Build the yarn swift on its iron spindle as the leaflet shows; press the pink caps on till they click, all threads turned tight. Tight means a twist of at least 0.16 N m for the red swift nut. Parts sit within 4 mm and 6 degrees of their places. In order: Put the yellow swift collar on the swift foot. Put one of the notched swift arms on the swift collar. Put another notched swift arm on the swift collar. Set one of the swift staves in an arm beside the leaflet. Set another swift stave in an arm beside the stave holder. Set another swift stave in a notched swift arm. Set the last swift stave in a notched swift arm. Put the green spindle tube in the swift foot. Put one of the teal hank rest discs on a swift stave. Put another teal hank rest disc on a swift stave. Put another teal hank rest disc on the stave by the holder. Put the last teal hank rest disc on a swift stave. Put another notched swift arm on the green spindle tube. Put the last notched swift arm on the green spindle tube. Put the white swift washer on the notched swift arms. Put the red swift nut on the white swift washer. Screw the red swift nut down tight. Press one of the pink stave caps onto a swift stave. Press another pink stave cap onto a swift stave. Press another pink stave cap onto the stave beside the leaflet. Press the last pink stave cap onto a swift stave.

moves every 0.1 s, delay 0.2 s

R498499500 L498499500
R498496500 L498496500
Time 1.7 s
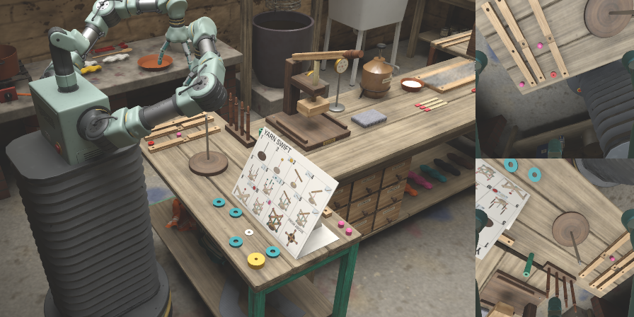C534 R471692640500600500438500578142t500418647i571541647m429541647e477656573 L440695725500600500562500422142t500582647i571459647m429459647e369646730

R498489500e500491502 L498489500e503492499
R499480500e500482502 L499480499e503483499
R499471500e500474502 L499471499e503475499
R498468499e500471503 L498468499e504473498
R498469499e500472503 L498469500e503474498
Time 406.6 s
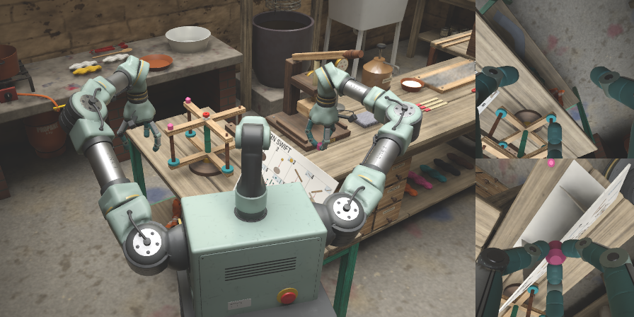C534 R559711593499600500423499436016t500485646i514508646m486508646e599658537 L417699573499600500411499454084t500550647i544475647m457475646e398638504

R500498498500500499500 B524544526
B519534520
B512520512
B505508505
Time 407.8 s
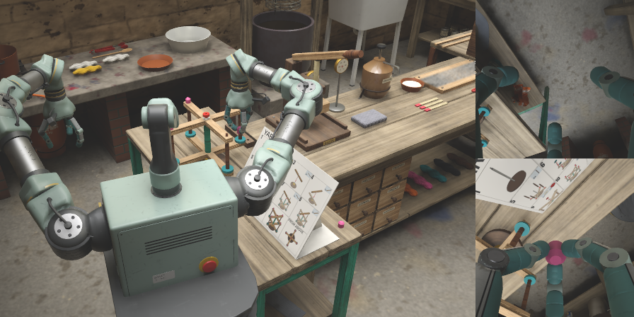C534 R495712621501600499431500427016t500485646i514508646m486508646e545658569 L356701584500600499418500443084t500550647i544475647m457475646e350638512

Rm513492493 B513508504
hold
R503498497
hold
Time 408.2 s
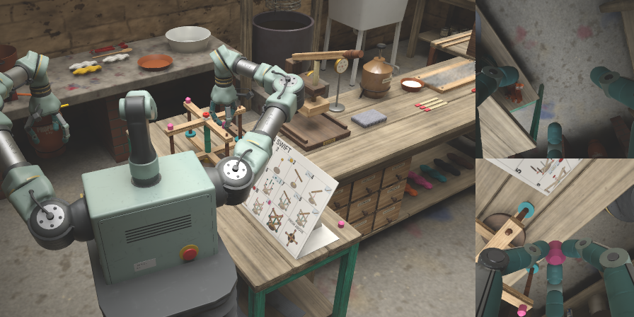C534 R489711625500600499432500427016t500485646i514508646m486508646e539658574 L350699587500600500418500443084t500550647i544475647m457475646e342637515

hold
hold
hold
hold
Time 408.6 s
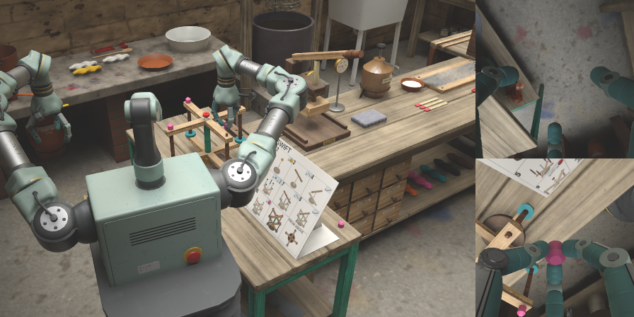C534 R489711625500600499432499427016t500485646i514508646m486508646e538658575 L351700586499600500418499442084t500550647i544475647m457475646e343638516

hold
hold
hold
hold
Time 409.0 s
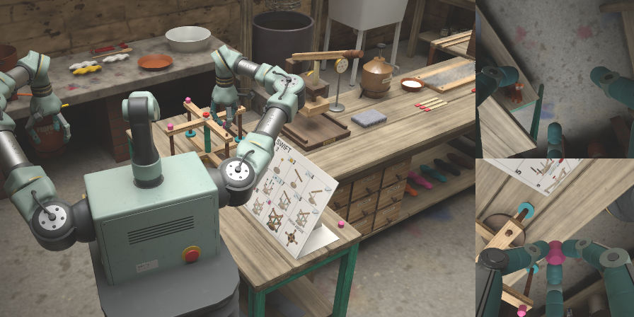C534 R489711625500600499432499427016t500485646i514508646m486508646e538658575 L351699586499600500418499442084t500550647i544475647m457475646e343638515

hold
R499502509
R499506520
R499513534
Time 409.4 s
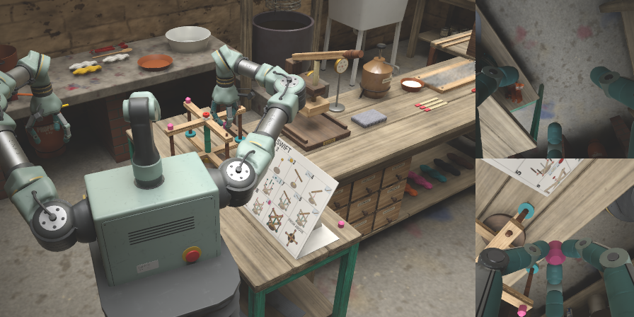C534 R489711626500600499432499427016t500485646i514508646m486508646e538658575 L351700587499600500418499442084t500550647i544475647m457475646e343638516

R498520543501500501500
R499526544
R499530539
R500529526
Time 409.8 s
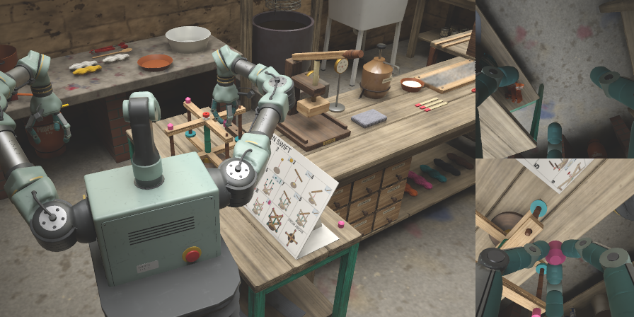C534 R489718640499600499432499427016t500485646i514508646m486508646e527662580 L351700587499600500418499442084t500550647i544475647m457475646e343638516

R500525514
R500515504 L500498497
R500506500
hold
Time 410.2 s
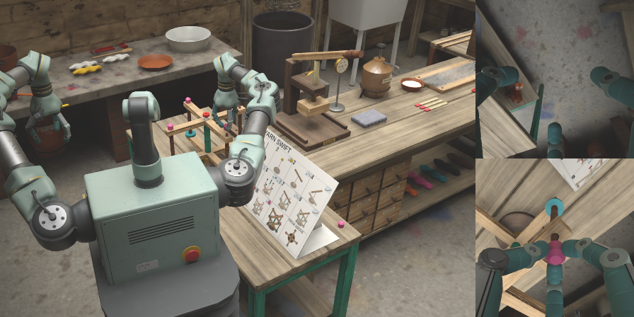C534 R489728648499600499432499427016t500485646i514508646m486508646e521668583 L351700587499600500418499442084t500550647i544475647m457475646e343638515

hold
hold
hold
hold
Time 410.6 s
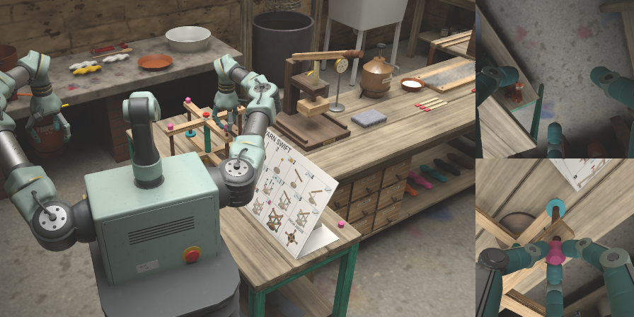C534 R489728648499600500432499427016t500485646i514508646m486508646e520668583 L351699586499600500418499442084t500550647i544475647m457475646e343638515

hold
R500499497
hold
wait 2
Rt500512494i484490490m517490489
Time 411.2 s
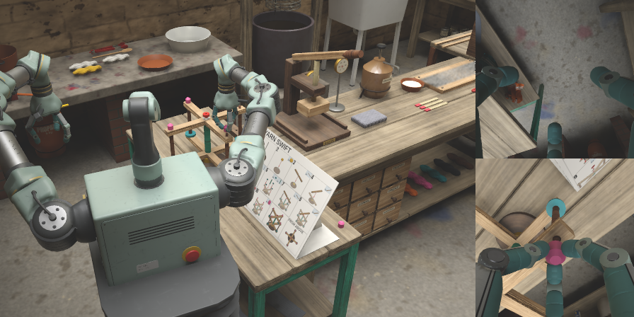C534 R489728648499600500432499427016t500485646i514508646m486508646e521668583 L351699587499600500418499442084t500550647i544475647m457475646e343638515

R499500497t500521488i474484481m527485480
R499502497t500527482i467480472m534481471
R500504497
R500505498t500527483
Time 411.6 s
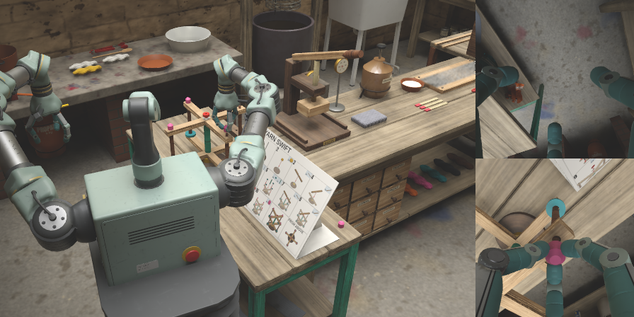C534 R489729647499600500432499427015t500486646i514507645m487508645e521668583 L351699587499600500418499442084t500550647i544475647m457475646e343638515

R500505498
R500505498
R499505498
R500505497
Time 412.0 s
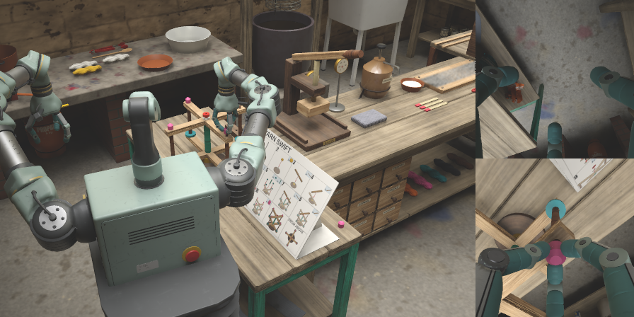C534 R489731648499600500432499427014t500486645i514507645m487508645e521670583 L351699587499600500418499442084t500550647i544475647m457475646e343638515

R500505497
R500505498
R500505498
R500506498
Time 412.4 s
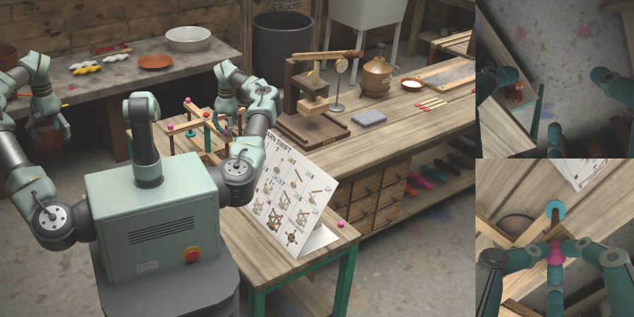C534 R489733647499600500432499427014t500486645i514507645m487508645e521671584 L351699587499600500418499442084t500550647i544475647m457475646e343638515

R499506498501500500500
R500507498
R500506498
R500507498
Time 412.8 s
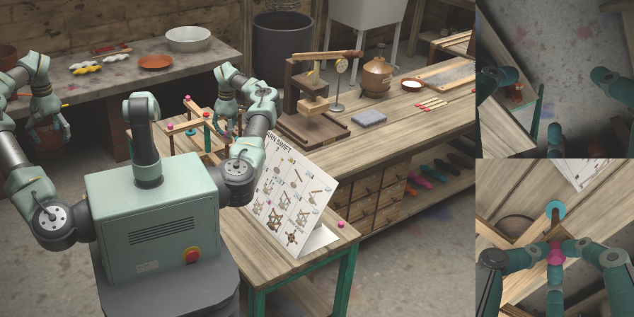C534 R489735647499600501432500427014t500486645i514507645m487508645e522672584 L351699586499600500418499442084t500550647i544475647m457475646e343638516

R500509498
R500511498i466482473m532480473
R501512498
R501512498
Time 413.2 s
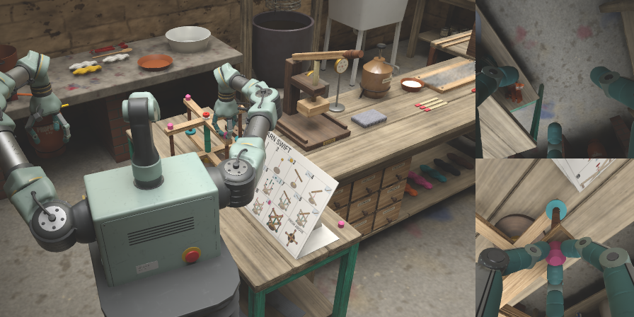C534 R488736647499600501432500427014t500486645i514507645m487508645e522673584 L351699586499600500418500442084t500550647i544475647m457475646e343638516

R501500499
hold
hold
hold
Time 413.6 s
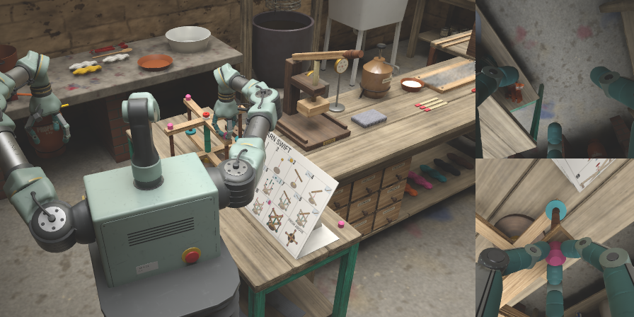C534 R488736647499600501432500427014t500486645i514508645m487508645e522673584 L351700586499600500418500442084t500550647i544475647m457475646e343638516

hold
hold
R499499498
R499496498
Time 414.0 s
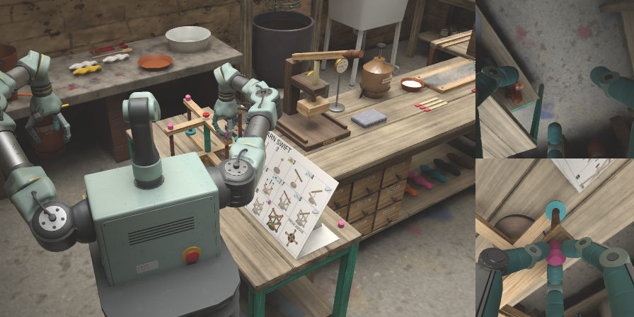C534 R489736647499600501432500427014t500486645i514508645m487508645e522672584 L351699586499600500418499442084t500550647i544475647m457475646e343638516

R499494497
R498492497
hold
hold
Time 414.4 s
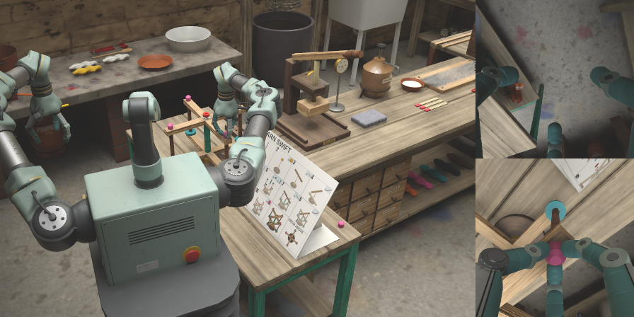C534 R488735647499600501432500427014t500486645i514508645m487508645e522672583 L351700587499600500418499442084t500550647i544475647m457475646e343638516

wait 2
Rt500521487i474485481m526485481
Rt500508496i490494495m510494495
R500498498t500499500i501500500m499500500
Rt500498500i501501500m498501500
Rt500497500i502501500m498501500
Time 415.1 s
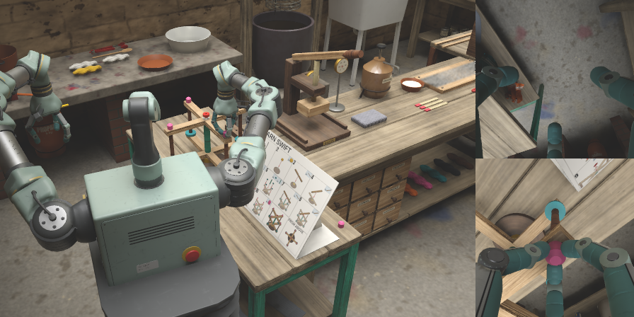C534 R488734647499600501432500427016t500485646i514508646m486508646e522671583 L351699587499600500418499442084t500550647i544475647m457475646e343638515

Rt500497500i503502500m497502500
Rt500490500i509505500m492505500
Ri507504501
Rt500493501m495503501
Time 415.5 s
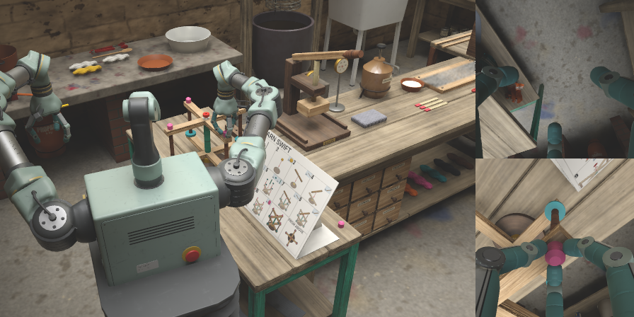C534 R488734647499600501432500427024t500481646i518510646m482510646e522671583 L351699587499600500418499442084t500550647i544475647m457475646e343638515

hold
Ri501501500
hold
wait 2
R500489498
